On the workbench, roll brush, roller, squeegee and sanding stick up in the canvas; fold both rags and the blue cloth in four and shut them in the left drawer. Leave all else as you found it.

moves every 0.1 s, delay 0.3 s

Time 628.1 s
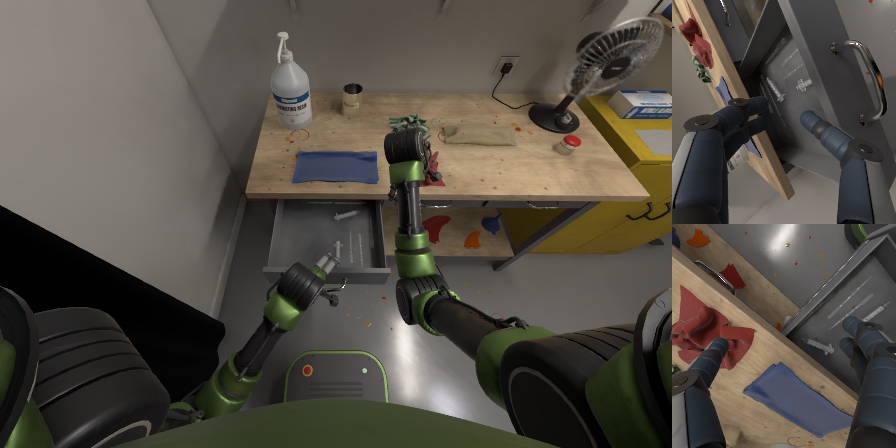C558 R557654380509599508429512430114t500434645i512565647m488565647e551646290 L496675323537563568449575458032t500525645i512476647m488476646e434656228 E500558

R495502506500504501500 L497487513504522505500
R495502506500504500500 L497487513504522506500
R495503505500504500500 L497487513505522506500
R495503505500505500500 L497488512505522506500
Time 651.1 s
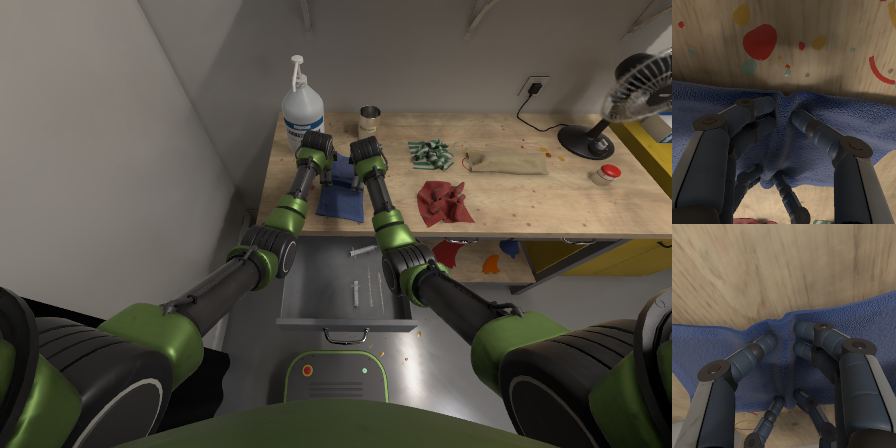C558 R522683406493600502479500402015t500485646i512518646m488516647e543636304 L495683412508600500510500599016t500517646i512482647m488485647e466628311 E500558

Rt500501499i500499500m500493499 Lt500494499i500505500m500507499
Rm500493499 Lt500499499i500505500m500507499
Ri500501500 Li500506500m500503499
Rm500493499 Lt500493497i500505498m500507497
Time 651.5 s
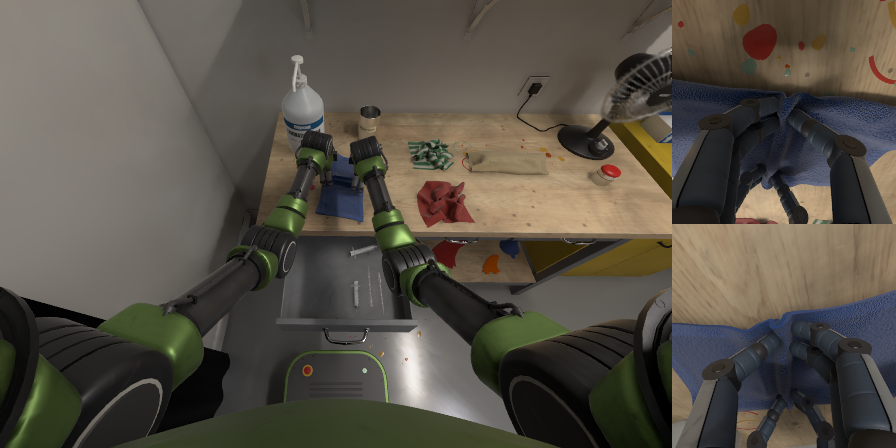C558 R522682406493600502479500402008t500487646i512515647m488512647e543636304 L495682412508600500510499599006t500512646i512487647m488490648e466628311 E500558

Rt500507497i500495498m500493497 Lt500480491i500513494m500517492
Rt500519491i500486495m500484492 Lt500470482i500521488m500525486
Rt500529483i500477490m500476487 Lt500469480i500523487m500527484
Rt500530481i500477489m500474485 Lm500527485
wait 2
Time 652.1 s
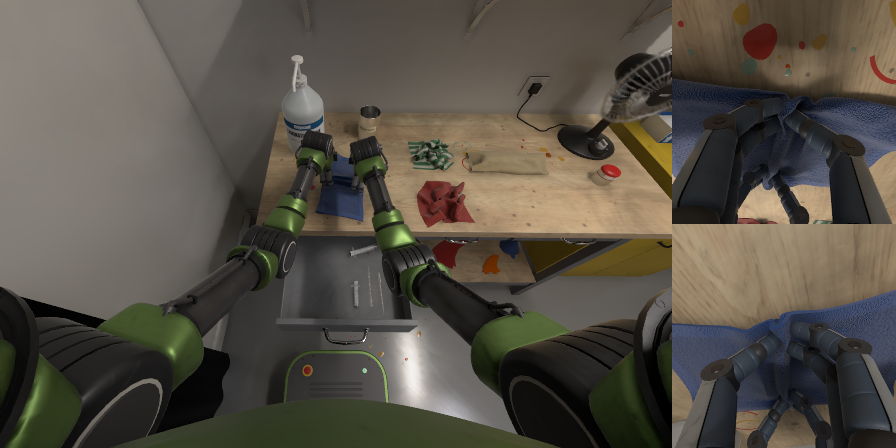C558 R522683405492600502479500402004t500489645i512512645m488509647e543636304 L495683412508600500510500599001t500509644i512491646m488492647e466628311 E500558

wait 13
R501500499 L499501499
R501498499 L499499499
R501495499 L499495499
R501491499 L499491499
R501487499 L499487498
R501483498 L499483498
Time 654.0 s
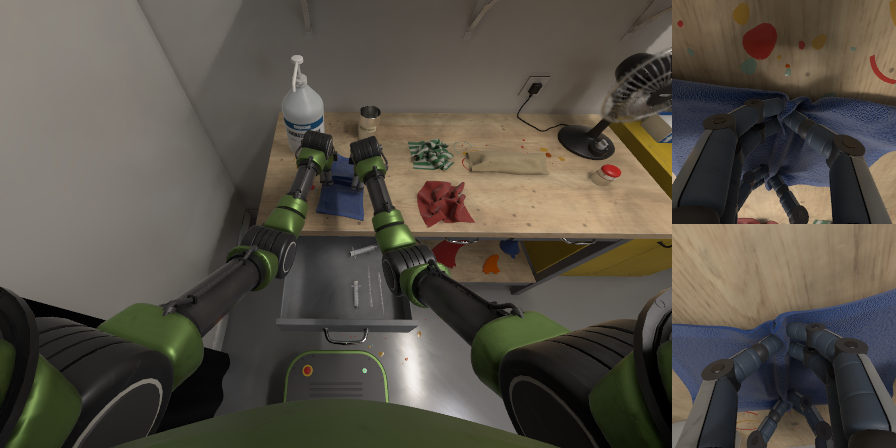C558 R522683405492600501480500402001t500490644i512510645m488508647e543636303 L495682411508600499510500599000t500508644i512491645m488492647e466628311 E500558

R500480498 L499480498
R500479499 L499479499
R500485499 L499485499
hold
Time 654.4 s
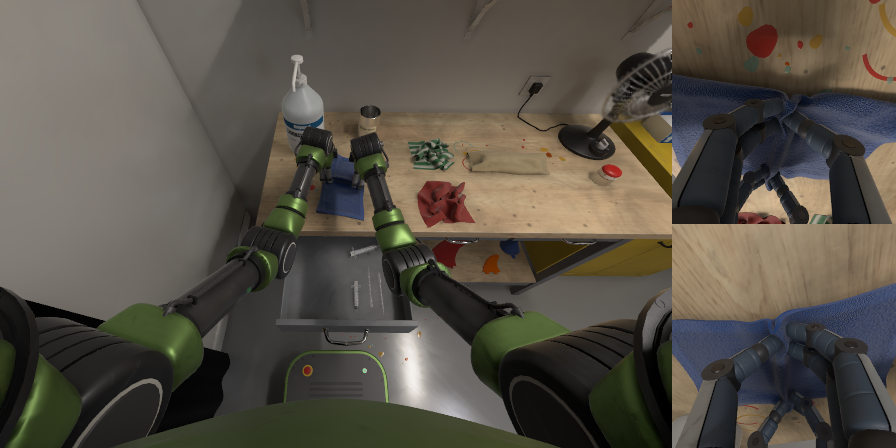C558 R522680405493600501480500402001t500490644i512510645m488508647e543636303 L495680411508600499510500599000t500508644i512491645m488492647e466629310 E500558

R501497499 L499497499
hold
hold
R500494499 L499494499
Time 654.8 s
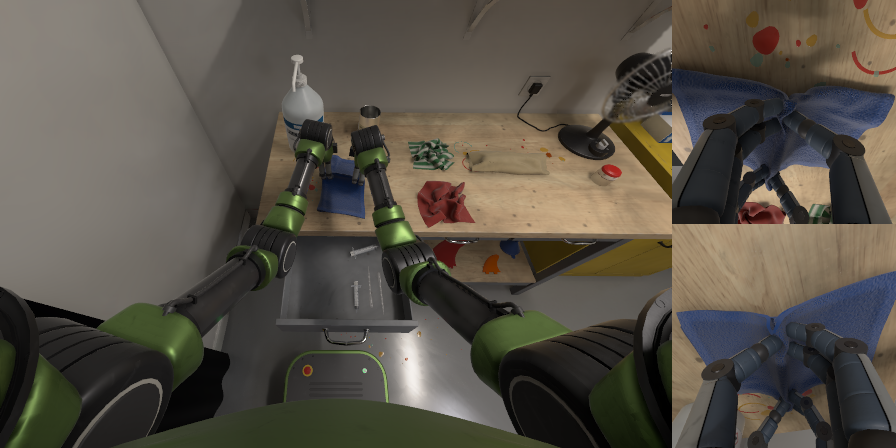C558 R522674405492600501480500402001t500490644i512510645m488508647e543635304 L495674411508600499510500599000t500508644i512491645m488492647e466628310 E500558

R500488499 L499488499
R500481498 L499480498
R501476497 L499475497
R501473497 L500471497
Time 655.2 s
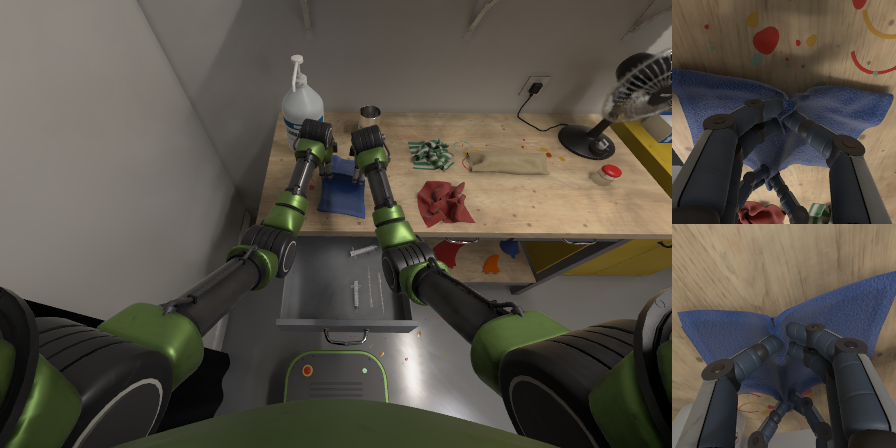C558 R522673405492600501480500402001t500490644i512510645m488508647e543635304 L495673411508600499510500599000t500508644i512491645m488492647e466628310 E500558

R501472496 L500470496
R500472496500500500500 L499470495500499500500
R499472496500499500500 L498470494500498500500
R499472495500498500500 L497470493
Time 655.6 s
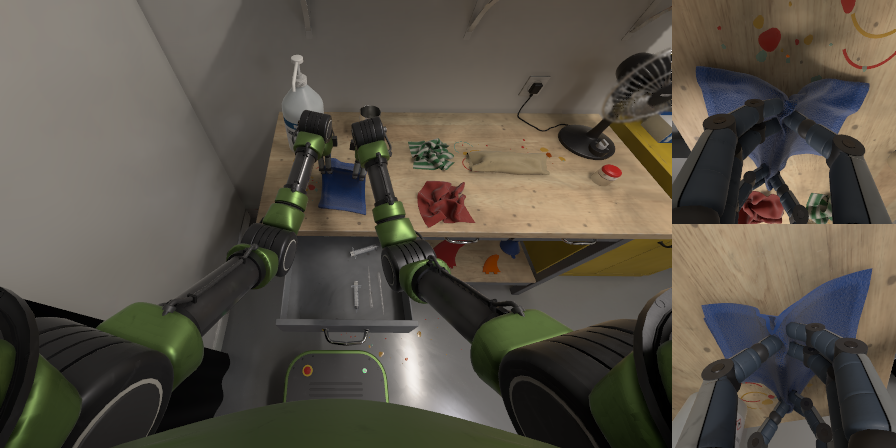C558 R522666404492600502480500402001t500490644i512510645m488508647e542634305 L495665410508600500510500599000t500508644i512491645m488492647e466627311 E500558

R498472494500498500500 L497471491500498500500
R498472492500498500500 L496472489500498500500
R497473490500498500500 L495473487500497500500
R496474488500497500500 L494475484500497500500
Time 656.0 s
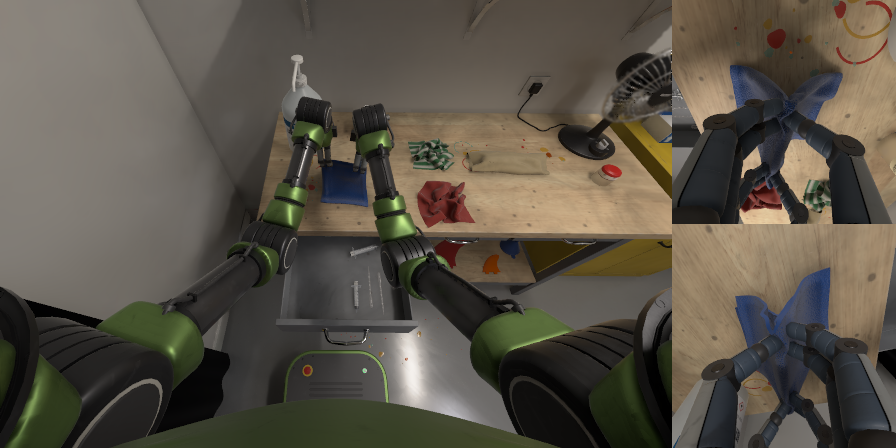C558 R522656403492600501481500402001t500490644i512510645m488508647e542633307 L495655409508600500509500600000t500508644i512491645m488492647e466627312 E500558

R495477486500497500500 L493477481500497500500
R494480483500497500500 L492480478499497500500
R493482480500497500500 L491483476499496501500
R492485477500497500500 L490486475500496501500
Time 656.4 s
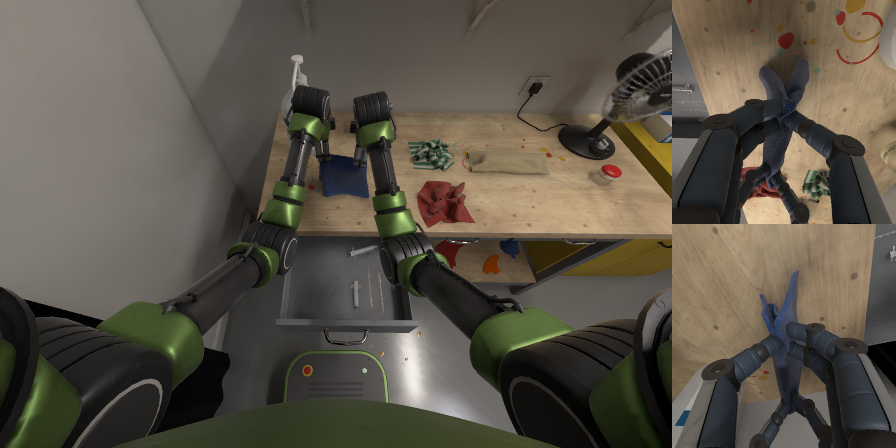C558 R521647400492600501483500401001t500490644i512510645m488508647e541632308 L493646405508600500506499600000t500508644i512491645m488492647e466627311 E500558

R491487475500497500500 L490489474500497500500
R491492474500496500500 L489493472500497500500
R490495474500496500500 L488496472500496500500
R490498474499496500500 L488499471
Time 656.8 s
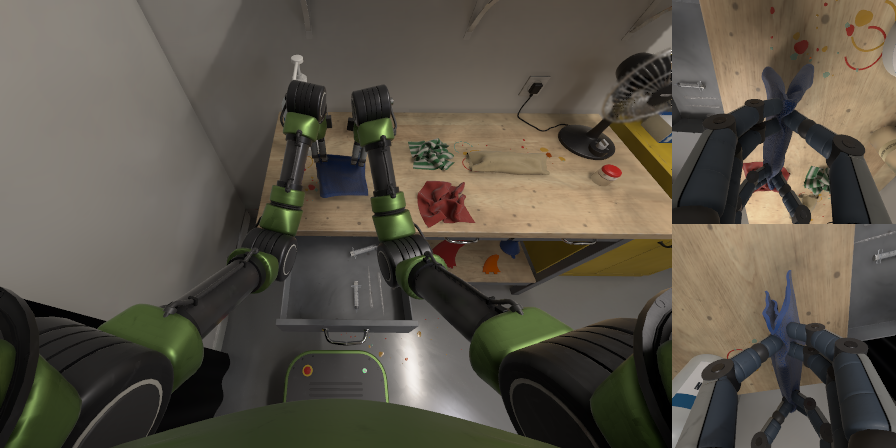C558 R518641394492600501487500401001t500490644i512510645m488508647e540633306 L491640397508600500502500600000t500508644i512491645m488492647e466630309 E500558

R489499474499497500500 L489499472499496500500
R489499474500497500500 L488500472499496501500
R489500474500496500500 L488500472499496501500
R489500474500496500500 L489500471500497500500
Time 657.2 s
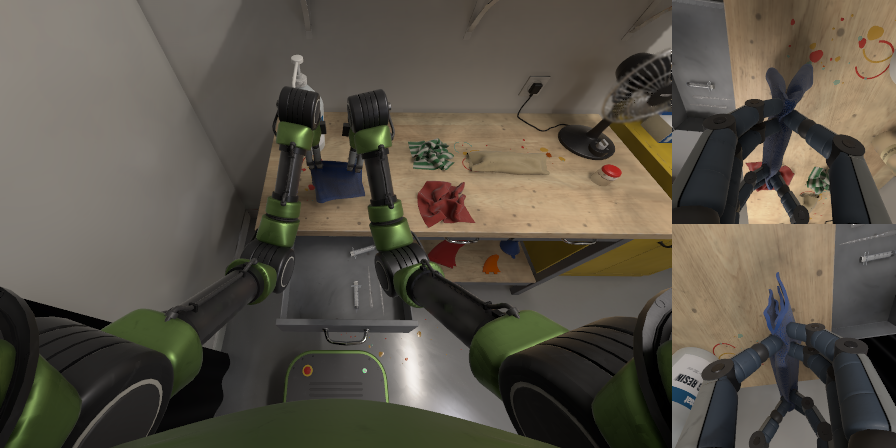C558 R515639386492600501492500400001t500490644i512510645m488508647e539636302 L487639388508600501498499600000t500508644i512491645m488492647e464635304 E500558

R489500473500496499500 L489499471500497500500
R490500473500497500500 L489500471500497500500
R490500473500497500500 L489500472500497500500
R491502474 L490502472
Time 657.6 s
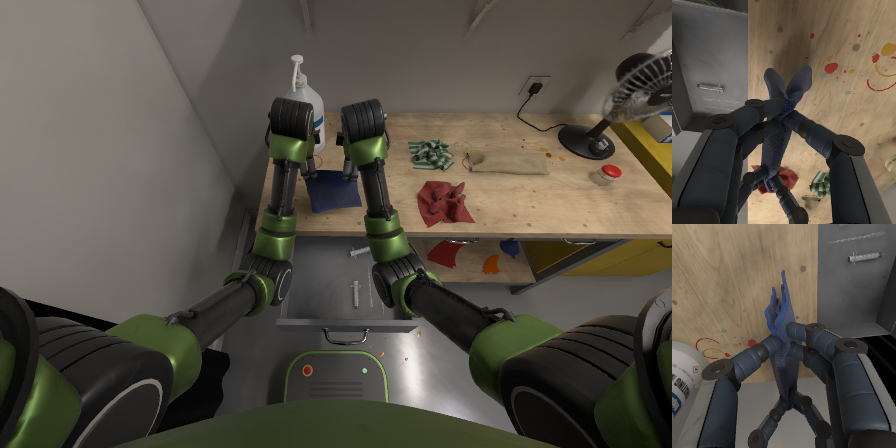C558 R511639377492600501496500400001t500490644i512510645m488508647e538639298 L483639379508600501494500600000t500508644i512491645m488492647e462640298 E500558

R491504474 L490503472499498501500
R491506474499499500500 L490506473
R492508475 L491508473
R493508477 L492509476500499500500
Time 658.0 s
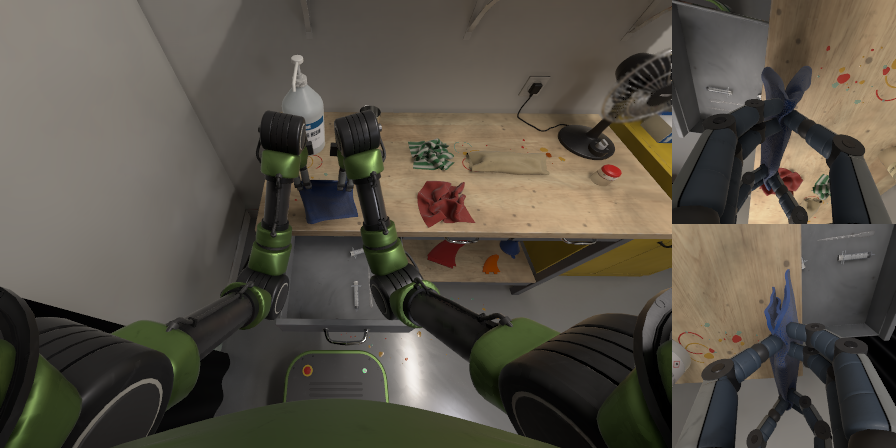C558 R507639368492600501499501400001t500490644i512510645m488508646e537642292 L480639369508600501491499600000t500508644i512492645m488492647e460644292 E500558

R494508480 L493508479
R496507484500499500500 L495506484
R497505489 L496505488
R499503493 L498503493
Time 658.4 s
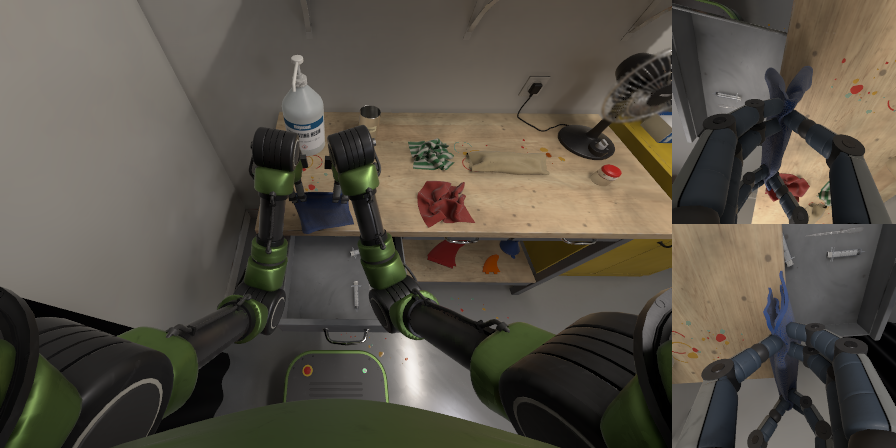C558 R504641360492600500500500400001t500491644i512510645m488508646e536646287 L476642360508600501489500599000t500508644i512492645m488492647e458648285 E500558

L499501496
hold
hold
hold
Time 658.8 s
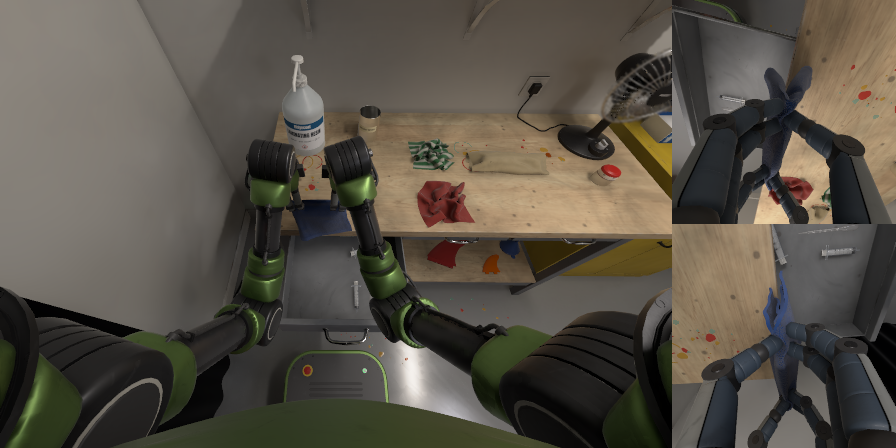C558 R503643356492600500501500400001t500491644i512510645m488508646e537647283 L475644356508600501489500599000t500508644i512492645m488492647e457651281 E500558

hold
hold
hold
hold
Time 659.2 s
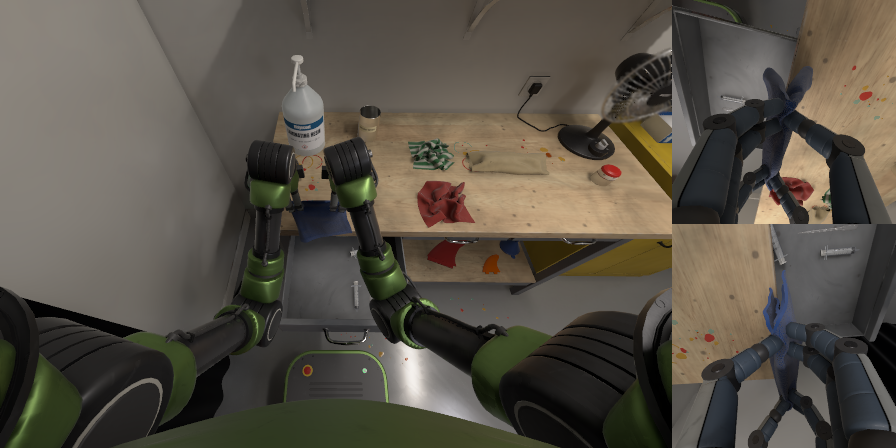C558 R503643356492600500501500400001t500491644i512510645m488508646e537647283 L475644356508600501489500599000t500508644i512492645m488492647e457651280 E500558

hold
hold
hold
hold
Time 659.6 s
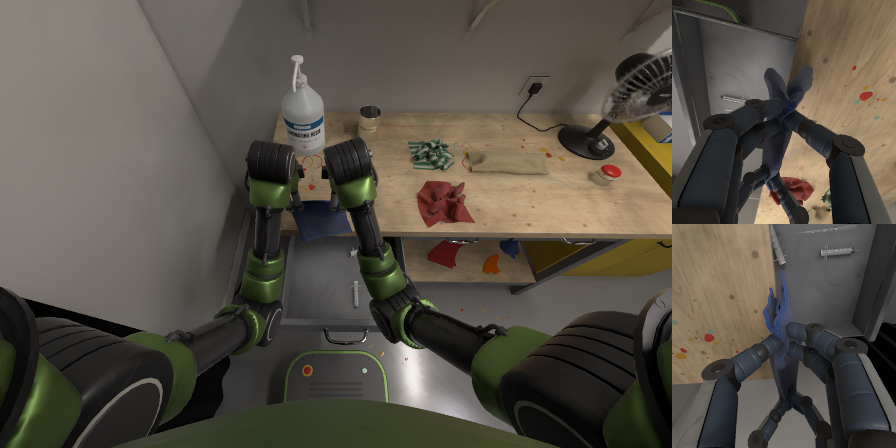C558 R503643356492600500501500400001t500491644i512510645m488508646e537647283 L475644356508600501489500599000t500508644i512492645m488492647e457651280 E500558

hold
hold
hold
hold
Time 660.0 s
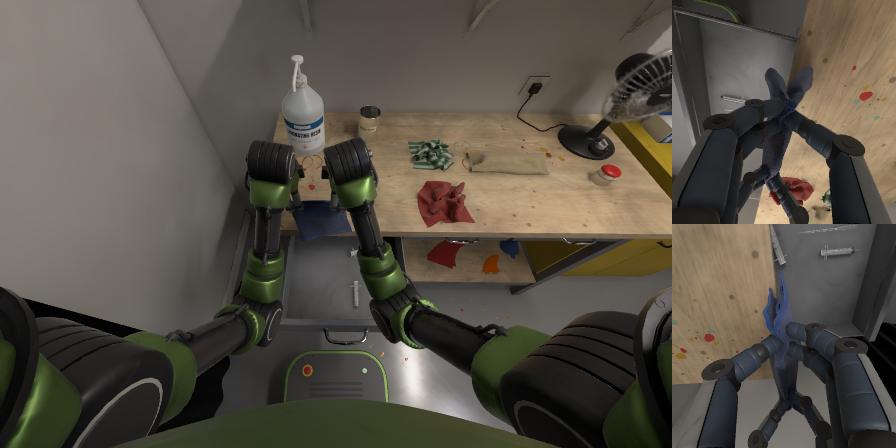C558 R503643356492600500501500400001t500491644i512510645m488508646e537647283 L475644356508600501489500599000t500508644i512492645m488492647e457651280 E500558

hold
hold
hold
B495501500
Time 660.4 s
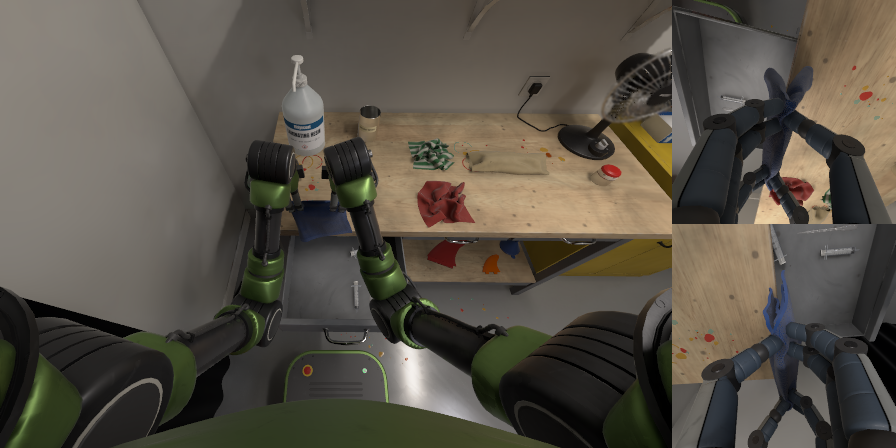C558 R503643356492600500501500400001t500491644i512510645m488508646e537647283 L475644356508600501489500599000t500508644i512492645m488492647e457651280 E500558

B484502500
B469504500
R500497494 L499497494 B456506501
B447507501
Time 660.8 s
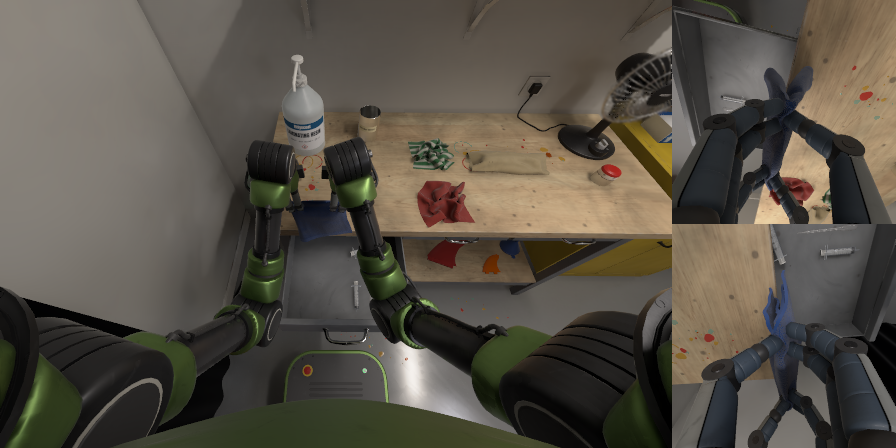C558 R503644355492600499501499400001t500491644i512510645m488508646e537647282 L475644355508600501489500599000t500508644i512492645m488492647e457651279 E500558

B445507501
B449507501
B458506501
B471504500
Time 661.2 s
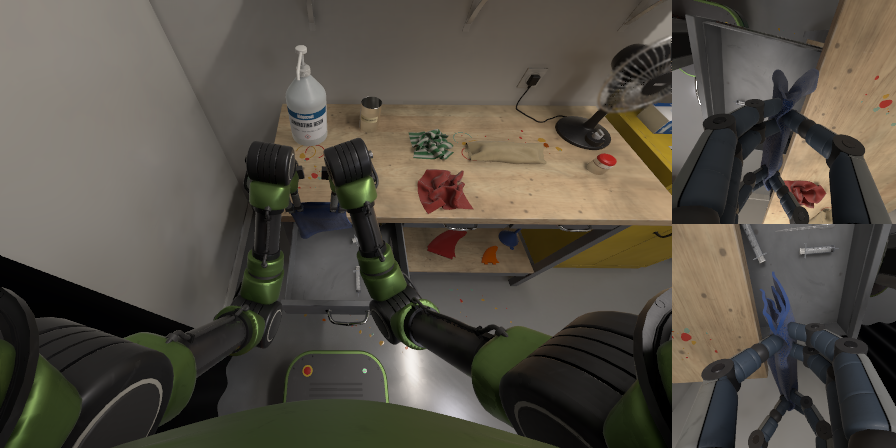C559 R503643354492600499501500400001t500491644i512510645m488508646e537648281 L475644354508600501489500599000t500508644i512492645m488492647e457651279 E500558

B487502500
hold
hold
hold
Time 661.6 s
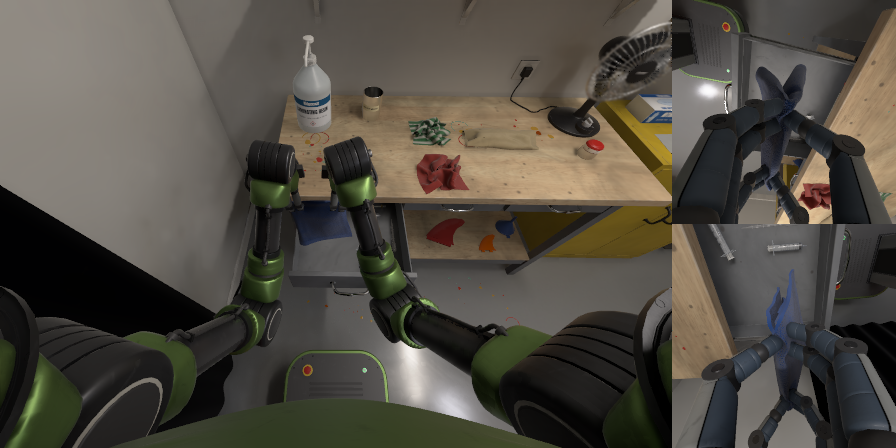C558 R503643357492600500501500400001t500491644i512510645m488508646e537648286 L475643357508600501489499599000t500508644i512492645m488492647e457651283 E500558

hold
hold
hold
hold
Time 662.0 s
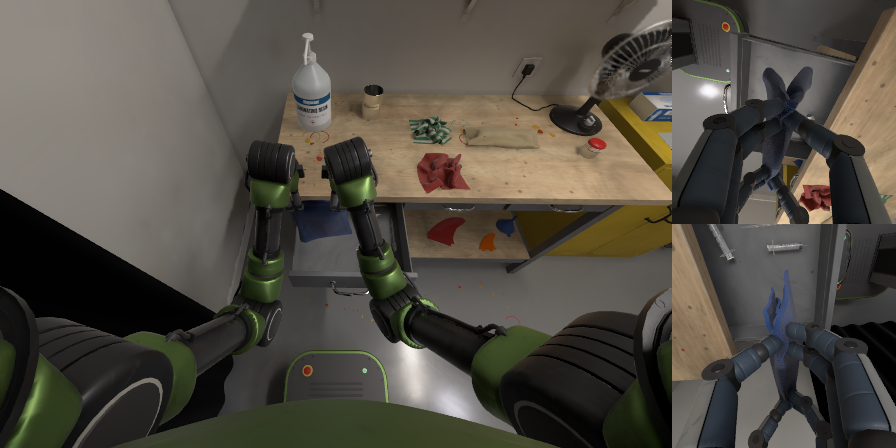C559 R503644355492600499501499400001t500491644i512510645m488508646e537647282 L475644356508600501489500599000t500508644i512492645m488492647e457650279 E500558

hold
hold
hold
hold
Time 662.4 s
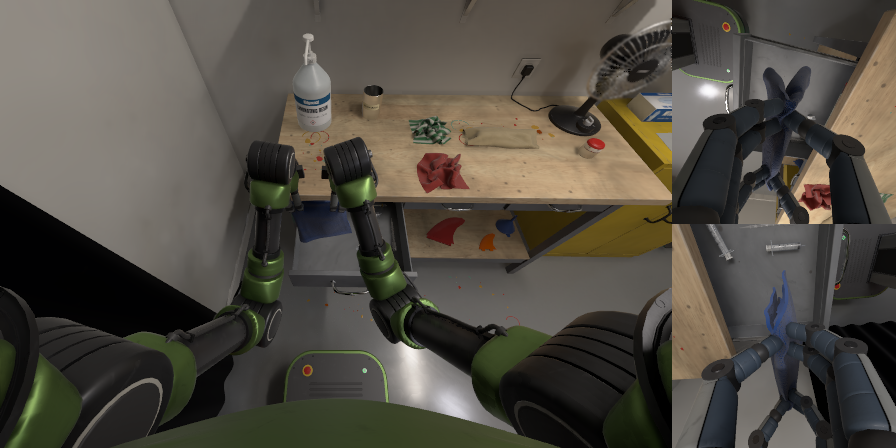C558 R503643356492600500501500400001t500491644i512510645m488508646e537648284 L475643356508600501489500599000t500508644i512492645m488492647e457651281 E500558

hold
hold
hold
hold
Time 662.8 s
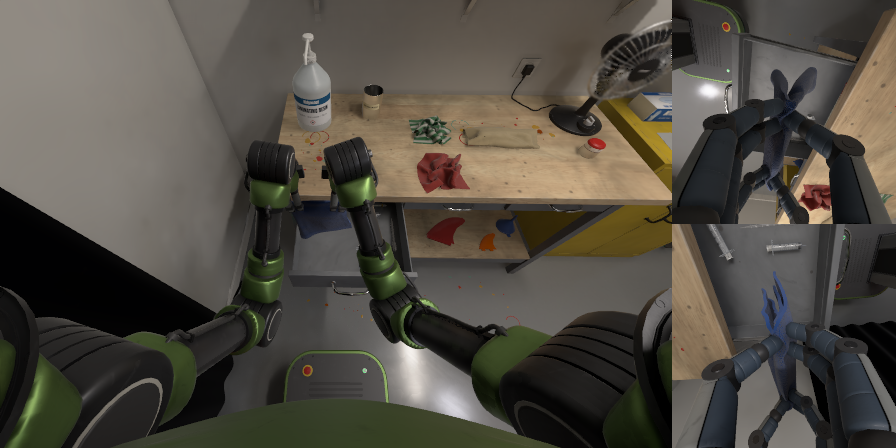C558 R503644356492600500501500400001t500491644i512510645m488508646e537647283 L475644356508600501489500599000t500508644i512492645m488492647e457651280 E500558

hold
L500499499
hold
hold
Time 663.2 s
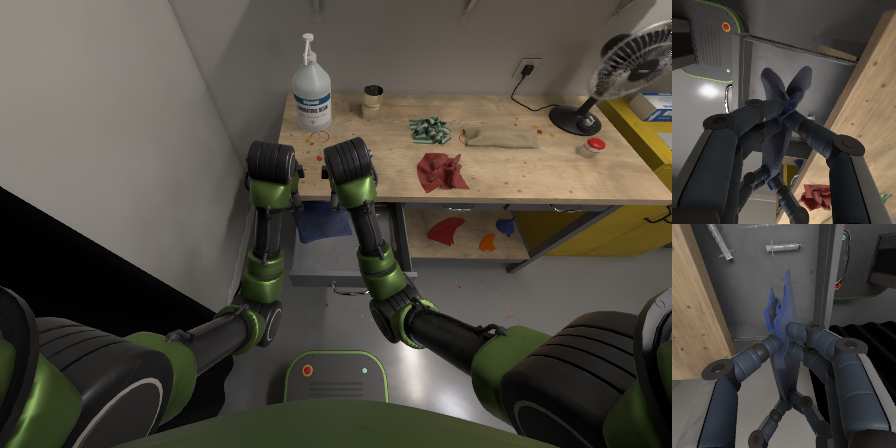C558 R503643356492600500501500400001t500491644i512510645m488508646e537647283 L475644356508600501489500599000t500508644i512492645m488492647e457651280 E500558

hold
hold
hold
hold
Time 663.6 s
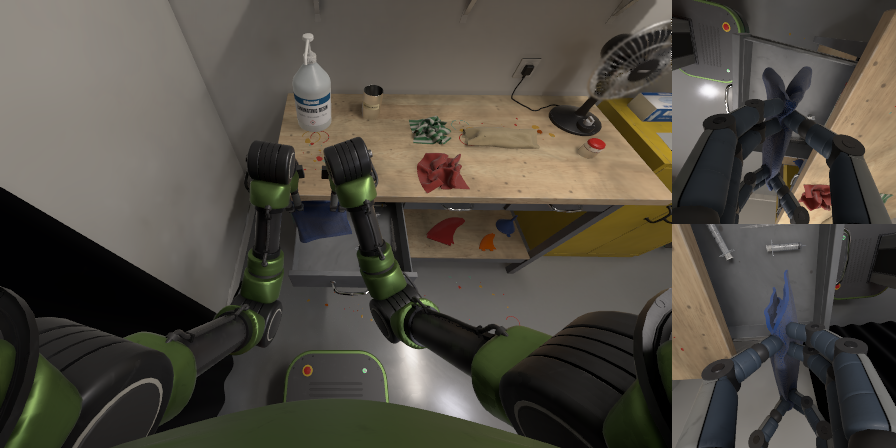C558 R503643356492600500501500400001t500491644i512510645m488508646e537647283 L475644356508600501489500599000t500508644i512492645m488492647e457651280 E500558

hold
hold
hold
hold
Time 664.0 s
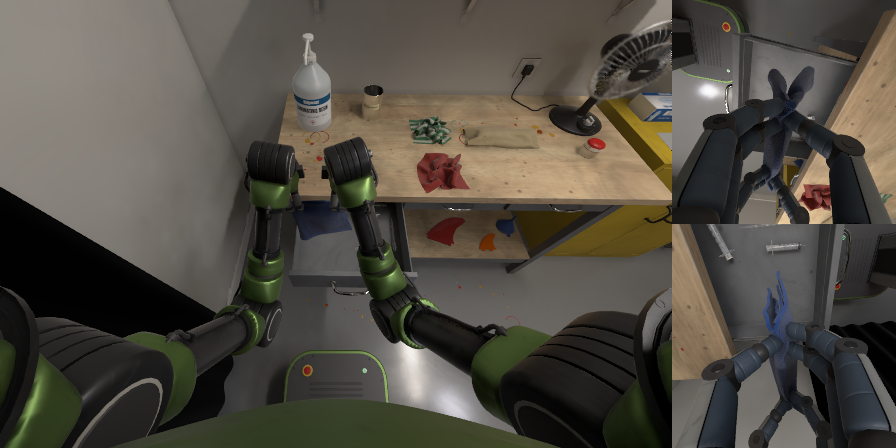C558 R503644356492600500501500400001t500491644i512510645m488508646e537647283 L475644356508600501489500599000t500508644i512492645m488492647e457651280 E500558

hold
hold
hold
hold
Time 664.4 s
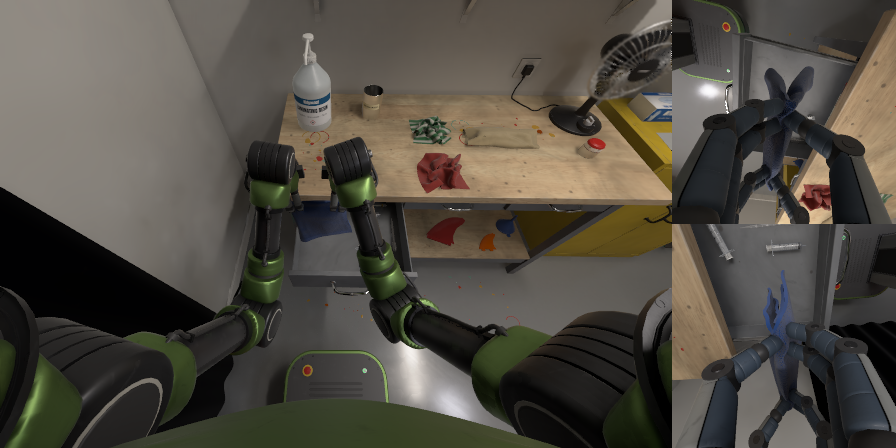C558 R503643356492600500501500400001t500491644i512510645m488508646e537647283 L475644356508600501489500599000t500508644i512492645m488492647e457651280 E500558

hold
hold
hold
hold
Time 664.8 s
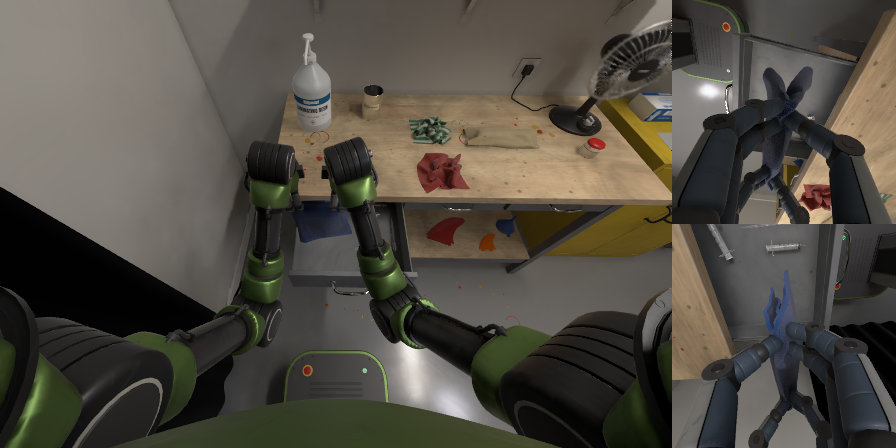C558 R503643356492600500501500400001t500491644i512510645m488508646e537647283 L475644356508600501489500599000t500508644i512492645m488492647e457651280 E500558

hold
hold
hold
R502500494 L502500494
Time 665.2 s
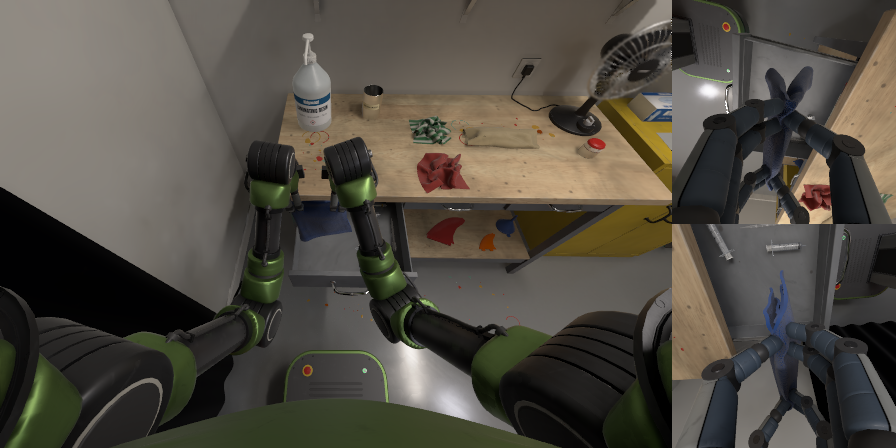C558 R503643356492600500501500400001t500491644i512510645m488508646e537647283 L475644356508600501489500599000t500508644i512492645m488492647e457651280 E500558

R503500488 L503500488
R505501480 L505501481
R507502475 L506502475
R507503472 L506503472
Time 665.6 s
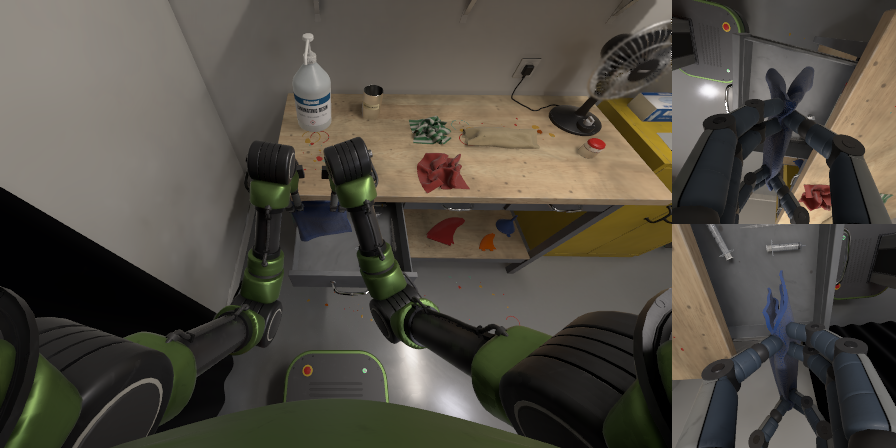C558 R503644355492600500501500400001t500491644i512510645m488508646e537648283 L475644355508600501489500599000t500508644i512492645m488492647e457651280 E500558

R507504471 L506503471
R506504471 L505504471
R504504471 L504505471
R503505471499500500500 L503505471499500500500
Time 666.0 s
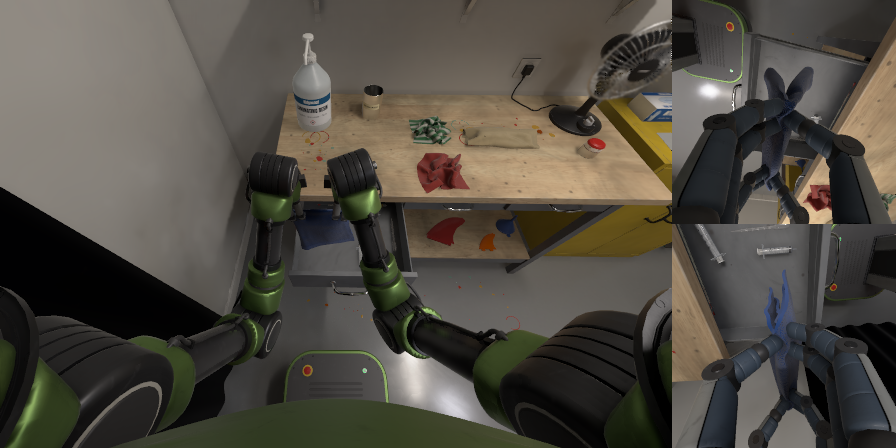C558 R505644348492600500501500400001t500491644i512510645m488508646e539650277 L477644348508600501489500599000t500508644i512492645m488492647e457653274 E500558

R503506471498500500500 L502505471498500500500
R502506471497500500500 L501506471497500500500
R501506471497500500500 L501506471496500500500
R501507471496500500500 L501507471496500500500
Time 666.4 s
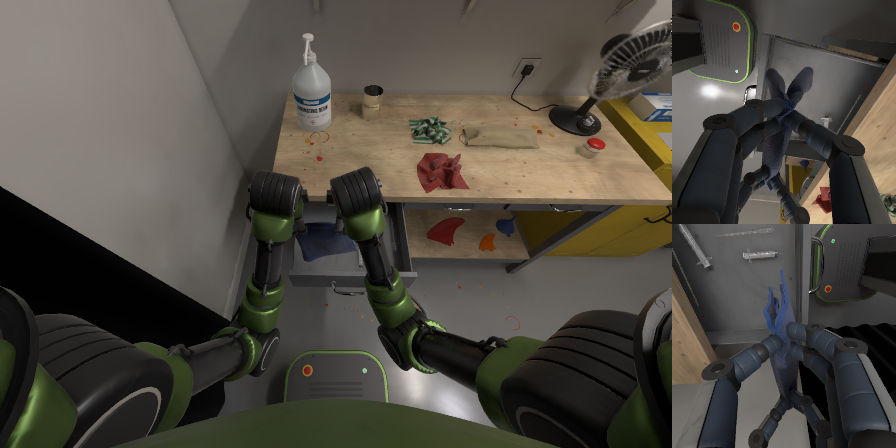C558 R506646338492600500501500400001t500491644i512510645m488508646e542653270 L478646338508600501489500599000t500508644i512492645m488492647e456655267 E500558

R501508472496500500500 L501508472496500500500
R501510472496500500500 L500510472497500500500
R501511473496500500500 L500511473497500500500
R501514474496500500500 L500513474496500500500
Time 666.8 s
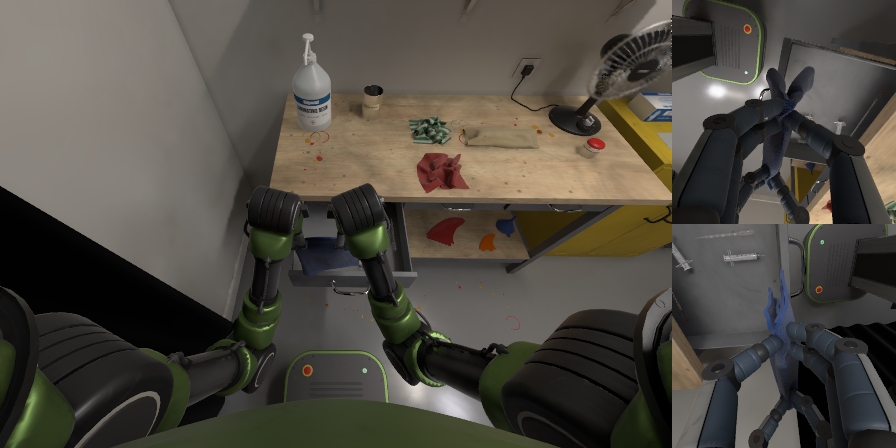C558 R506648328492600496501496400001t500491644i512510645m488508646e544655264 L479648328508600497489504599000t500508644i512492645m488492647e454657260 E500558

R501516476496500500500 L500516476496500500500
R500520480496500500500 L500520480496500500500
R500522484496500500500 L500522484496500500500
R500523490 L500523490t500472482
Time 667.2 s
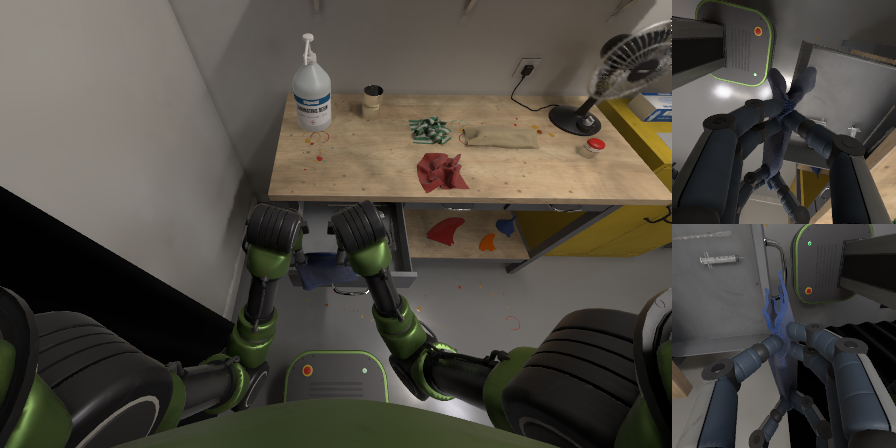C558 R507652319492599492501492400001t500491644i512510645m488508647e548657258 L479652319508599493489507599000t500508644i512491645m488492647e450658252 E500558

R500521496498500500500 L500521495497500500500
R501518498 L500518499
R501513500499500500500 L500513500
R501508499 L500508500
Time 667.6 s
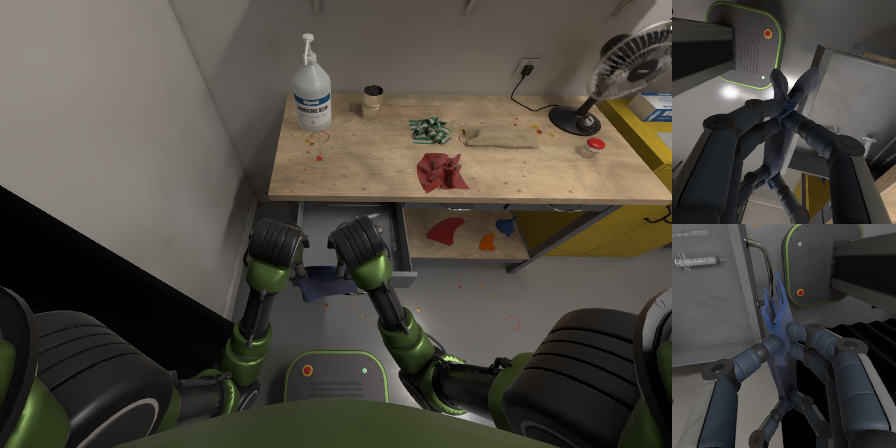C558 R506659313492599487501487401001t500491644i512510645m488508647e552658252 L479659313508599489489512599000t500508644i512491645m488492647e447658244 E500558

hold
hold
hold
hold
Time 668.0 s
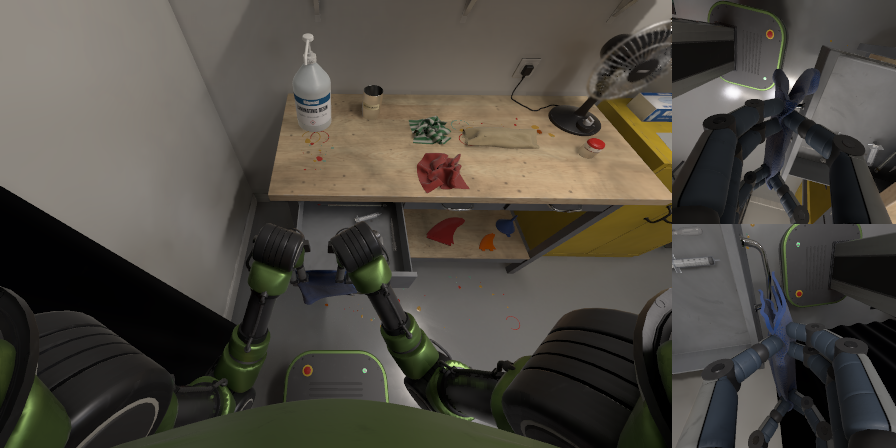C558 R507664313492599486501486401001t500491644i512510645m488508647e554658249 L479664313508599487489514598000t500508644i512491645m488492647e445658241 E500558

hold
hold
hold
R500504502 L500504501
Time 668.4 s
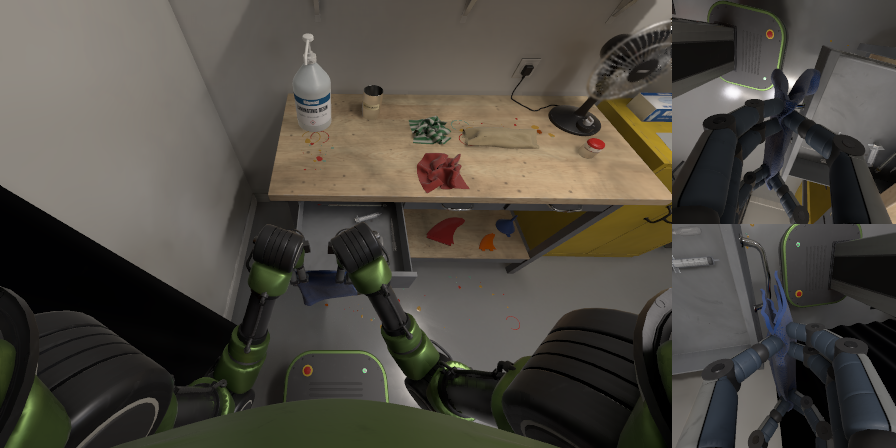C558 R507665313492599486501486401001t500491644i512510645m488508647e555658249 L479665313508599487489514598000t500508644i512491645m488492647e445658241 E500558

R500508505 L500508504
R501512509 L500512509
R501513514 L500514514
R501513518499500500500 L500513518499500501500
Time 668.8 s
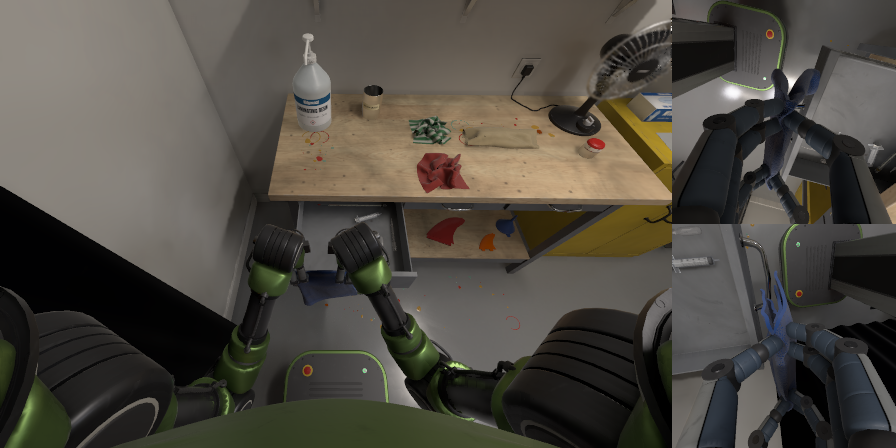C558 R507665313492599486501486401001t500491644i512510645m488508647e555658249 L479665313508599487489514598000t500508644i512491645m488492647e445658240 E500558

R500511521 L500511521
R500509522499500500500 L500509523499500500500
R501508523 L500508523
R501508522499500500500 L500508522499500500500
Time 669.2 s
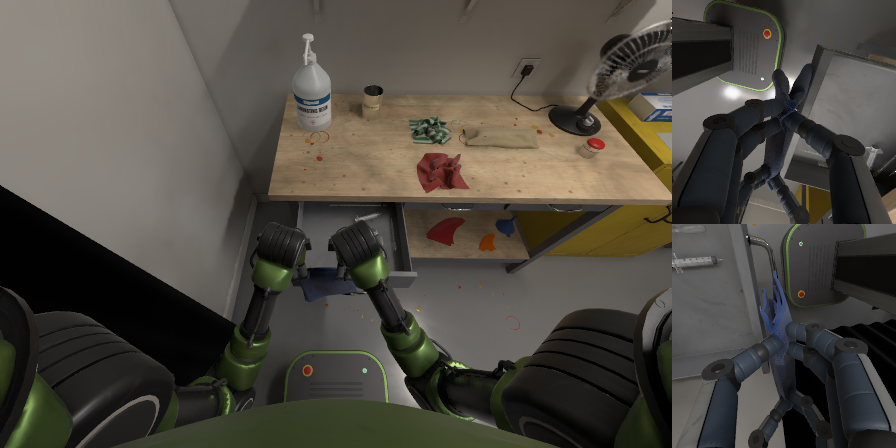C558 R507669318492599485501485401001t500491644i512510645m488508647e554658250 L479670318508599487489514598000t500508644i512491645m488492647e446658242 E500558

R501509522 L500509521
R501510522 L500510521
R500511522500500500500 L500511522500499500500
R501512521 L500511521
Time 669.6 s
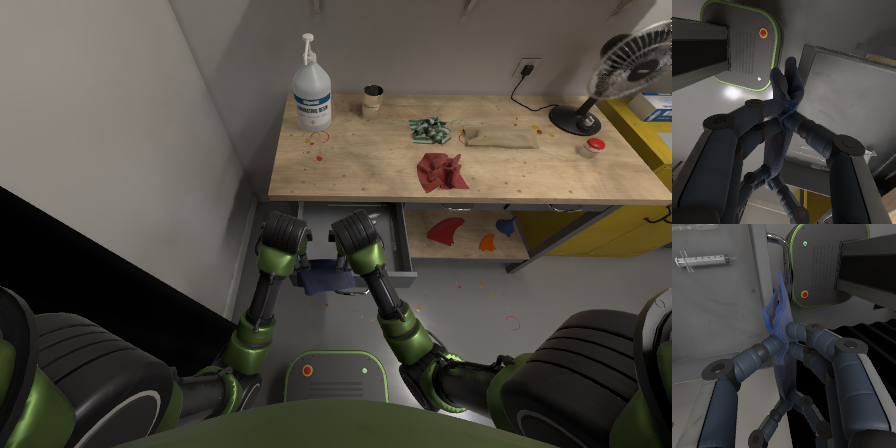C558 R507673325492598484501484401001t500491644i512510645m488508647e552658254 L479673325508599485489516598000t500508644i512491645m488492647e448658247 E500558

R501512521499500500500 L500512521499500500500
R501513520 L500513520
R500513520 L500513520
R500514519 L500514520
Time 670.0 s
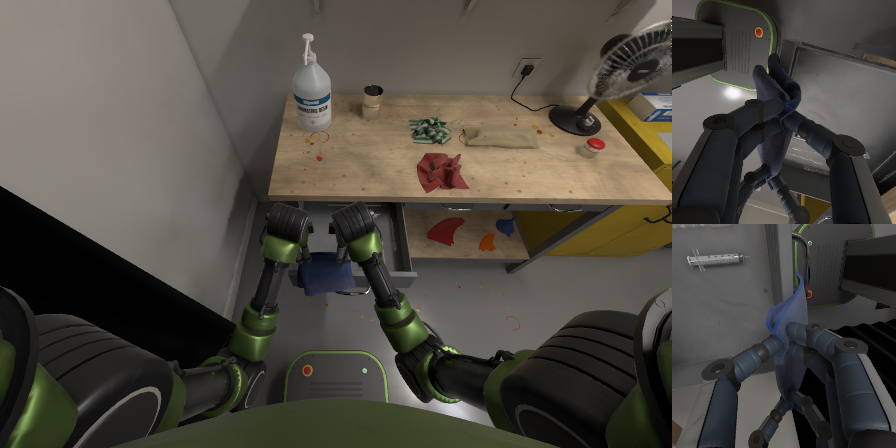C558 R507676333492598483501483401001t500491644i512510645m488508647e550657258 L479676333508598484489517598000t500508643i512491645m488492647e450658252 E500558

R501515519 L500515519
R501515518 L500516518
R501515518 L500516518
R500516517 L500516518
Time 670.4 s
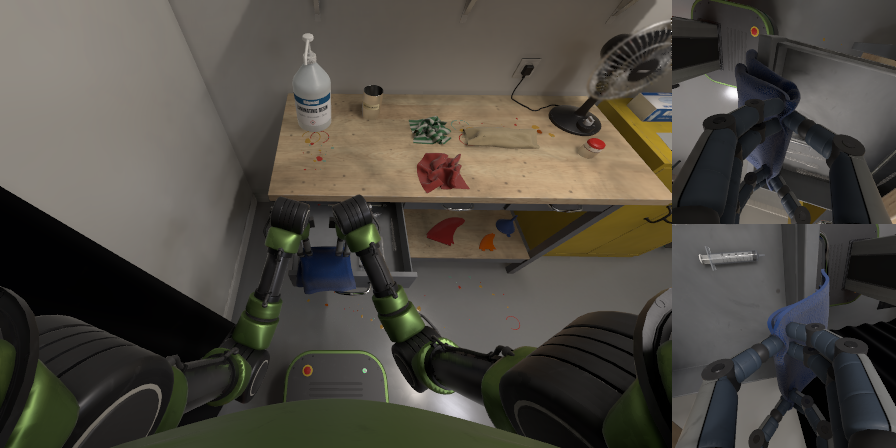C558 R506681340492598482501482402001t500491644i512510645m488508647e548656262 L479681340508598483489518598000t500508643i512491645m488492647e451657257 E500558

R500517517 L500516517
R501516517 L500516517
R501516517 L500516517
R501516517501500500500 L500516517
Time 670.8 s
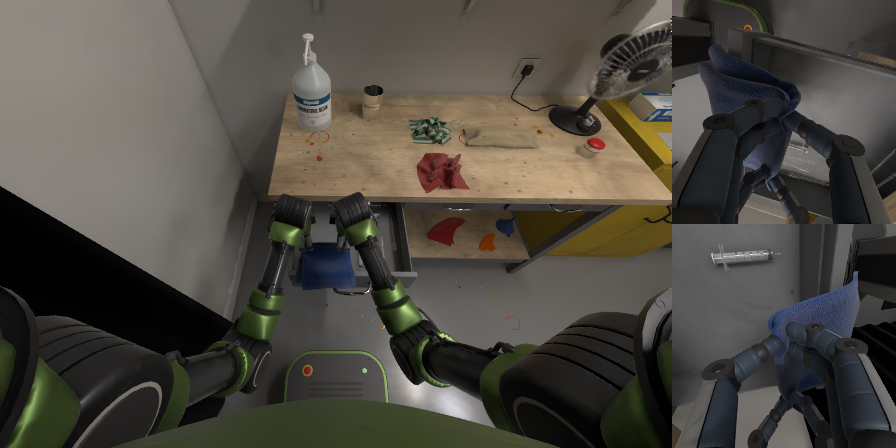C558 R507687346492598482501482402001t500491644i512510645m488508647e548655265 L479687346508598483489518598000t500508643i512491645m488492647e452657260 E500558

R501517517502500500500 L500516516502499500500
R501517517 L500516517
R501517516502500500500 L500516516502500500500
R501516517502500500500 L500516516502500500500
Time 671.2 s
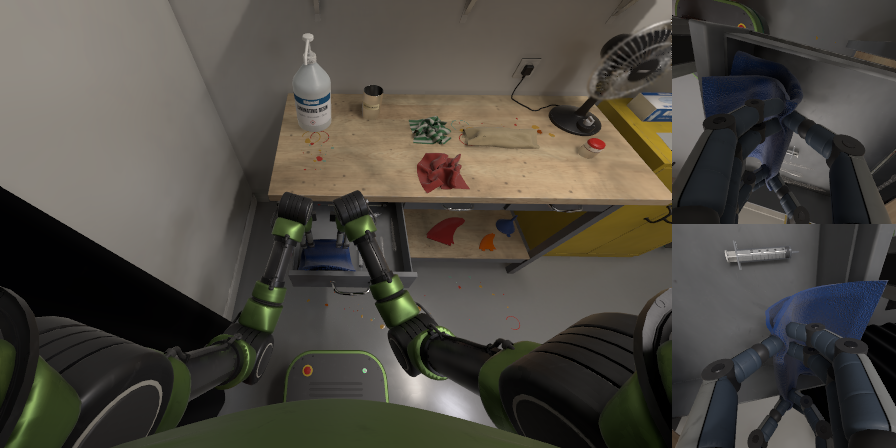C558 R507693352492598482501482402001t500491644i512510645m488508647e547654269 L479693352508598483489518598000t500508643i512491645m488492647e453656264 E500558

R501516517502500500500 L500516516502500500500
R501516517502500500500 L500516517502500500500
R500517516502500500500 L500517516502500500500
R500517516503500500500 L500517516503500500500
